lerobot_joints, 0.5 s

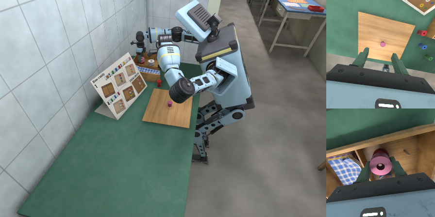R joints 121 15 -102 34 101 -84 19, 700 -236 67, 0 1 -100, -1 -100 -1, 54. L joints 140 62 -77 122 115 -111 66, 382 286 283, 0 1 -100, 1 -100 -1, 65. Torso joints 371. Base. Camera 187 1241 912, 14 -72 -68, -97 -22 3
{"right_j1.pos": 120.6, "right_j2.pos": 14.7, "right_j3.pos": -102.4, "right_j4.pos": 34.0, "right_j5.pos": 101.2, "right_j6.pos": -83.7, "right_j7.pos": 19.1, "right_grip.pos": 49, "left_j1.pos": 139.9, "left_j2.pos": 61.8, "left_j3.pos": -76.7, "left_j4.pos": 121.6, "left_j5.pos": 115.4, "left_j6.pos": -110.7, "left_j7.pos": 66.3, "left_grip.pos": 59, "t1.pos": 371.2, "forward.pos": 0.0, "left.pos": 0.0, "turn_left.pos": 0.0}

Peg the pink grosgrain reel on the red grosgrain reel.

{"right_j1.pos": 119.3, "right_j2.pos": 14.6, "right_j3.pos": -102.2, "right_j4.pos": 33.7, "right_j5.pos": 100.6, "right_j6.pos": -82.6, "right_j7.pos": 19.0, "right_grip.pos": 44, "left_j1.pos": 139.9, "left_j2.pos": 61.7, "left_j3.pos": -76.7, "left_j4.pos": 121.6, "left_j5.pos": 115.4, "left_j6.pos": -110.7, "left_j7.pos": 66.3, "left_grip.pos": 59, "t1.pos": 371.2, "forward.pos": 0.0, "left.pos": 0.0, "turn_left.pos": 0.0}
